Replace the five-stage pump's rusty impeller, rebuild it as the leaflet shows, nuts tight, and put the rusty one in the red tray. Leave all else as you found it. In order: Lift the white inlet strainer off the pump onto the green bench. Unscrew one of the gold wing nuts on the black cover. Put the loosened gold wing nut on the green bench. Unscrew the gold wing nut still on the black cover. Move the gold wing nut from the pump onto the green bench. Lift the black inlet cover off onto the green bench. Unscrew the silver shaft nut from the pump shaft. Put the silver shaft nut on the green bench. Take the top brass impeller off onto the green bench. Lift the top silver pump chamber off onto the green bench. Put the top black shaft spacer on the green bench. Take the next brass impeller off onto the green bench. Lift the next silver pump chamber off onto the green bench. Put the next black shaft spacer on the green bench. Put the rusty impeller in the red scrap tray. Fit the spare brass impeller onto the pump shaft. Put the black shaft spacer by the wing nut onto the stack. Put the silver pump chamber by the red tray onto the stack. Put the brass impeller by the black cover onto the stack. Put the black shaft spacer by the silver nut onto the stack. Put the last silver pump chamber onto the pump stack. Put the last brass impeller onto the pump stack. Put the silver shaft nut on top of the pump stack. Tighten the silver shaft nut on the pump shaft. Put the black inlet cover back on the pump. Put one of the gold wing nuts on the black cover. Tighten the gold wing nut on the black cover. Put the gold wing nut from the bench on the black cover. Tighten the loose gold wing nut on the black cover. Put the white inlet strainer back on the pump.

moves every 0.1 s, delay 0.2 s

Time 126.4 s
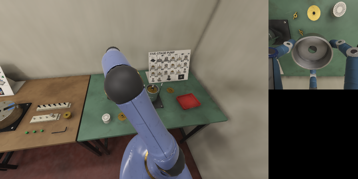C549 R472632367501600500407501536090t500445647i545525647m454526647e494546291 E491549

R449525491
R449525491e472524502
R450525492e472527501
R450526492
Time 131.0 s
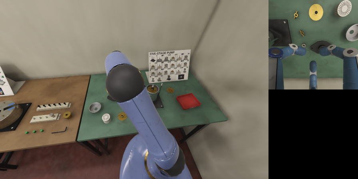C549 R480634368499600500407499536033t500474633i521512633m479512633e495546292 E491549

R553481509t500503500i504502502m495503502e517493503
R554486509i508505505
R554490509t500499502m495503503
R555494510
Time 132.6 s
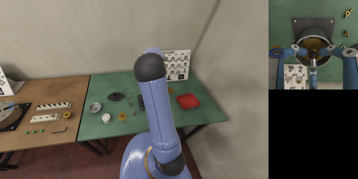C549 R536645377499600500407500536030t500477633i520512633m480512632e512547308 E491549

Rt500507500i495497500m505497500
Rt500512500i490494500m510495500
Rt500502499i498498499m502499499
Rt500503497i494497496m505497496
Rt500505496i492495494m508495494
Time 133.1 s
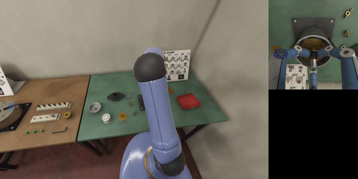C549 R536645377500600500407500536017t500485633i514509633m485509633e512547308 E491549

Rt500507497i491495495m509495495
R500500500
Rt500505497i492496495
hold
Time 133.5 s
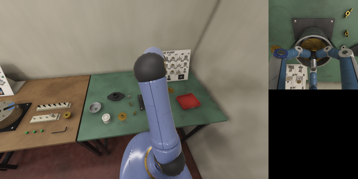C549 R536645377500600500407500536014t500485631i513507631m486508631e512547308 E491549

hold
R500491500
R500481500
R500472500
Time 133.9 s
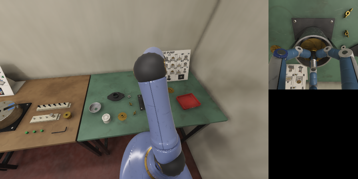C549 R536645377500600500407500536014t500485631i513507631m486508631e512547308 E491549

R499467501t500505497m508496495
R495464504i491495494m509495494e499495491
R489466509
R477476518
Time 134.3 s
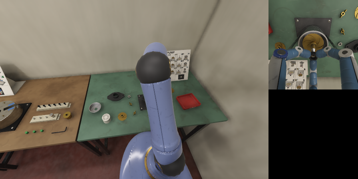C549 R536632377500600500407500536014t500485631i513507631m487508631e513544304 E491549

R466488527
R458498533
R455504534
R457514533
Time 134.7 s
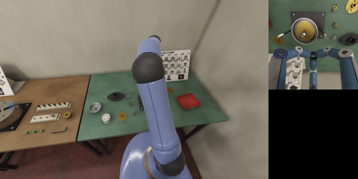C549 R523624388500600500407500536014t500485631i513507631m487508631e509548308 E491549

R460524531
R467537526
R473545521e485531521
R479551516
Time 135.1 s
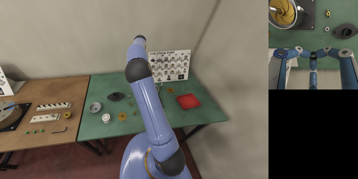C549 R508631399501600499407501536014t500485631i513507631m487508631e504557317 E491549

R484554512
R488556510501500500500
R490557508
R492557506
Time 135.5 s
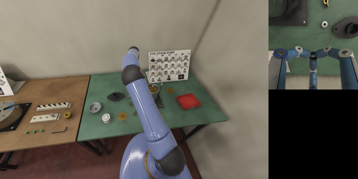C549 R500652405500600499407501536014t500485631i513507631m487508631e499570325 E491549

R496557504e493529511
R499552502
R500546500
R501534500
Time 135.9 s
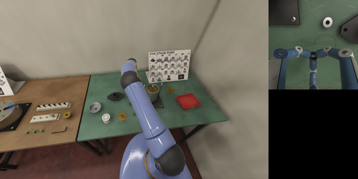C549 R497675408501600499407501536014t500485631i513507631m487508631e496582331 E491549

R500524500
R500512500
hold
hold
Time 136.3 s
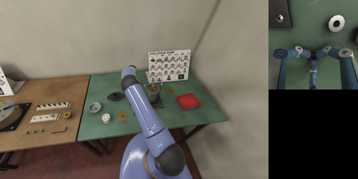C549 R496688408500600500407500536014t500485631i513507631m487508631e496590334 E491549

hold
R500500500i493497496m507497496
R500501500t500501499i498499499m502499499
Rt500499500i501500500m499500500
Rt500498500i501501500m499500500
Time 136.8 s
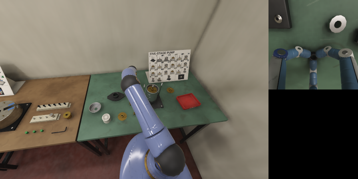C549 R497689408500600500407500536014t500485631i513507631m487508631e496591334 E491549

Rt500498500i501501500m499501500
R500498500t500498500i502501500m498501500
R500487500t500497500i503502500m497502500
R500472500
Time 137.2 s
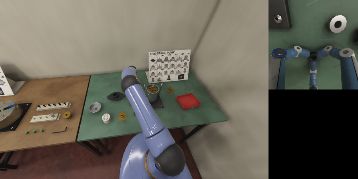C549 R497689408500600500407500536018t500483632i515508632m485509632e496591334 E491549

R502458498t500498500
R504450497t500498501i501501501m499501501e500473488
R508447493i501501501
R512447490
